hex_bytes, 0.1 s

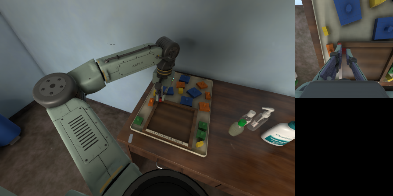R 69 454 440, -1 100 -1, 93 0 -38, 11. Base. Camera 516, 0 73 69, 100 0 0

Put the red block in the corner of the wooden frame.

8027FC81A800800800ED5800800800
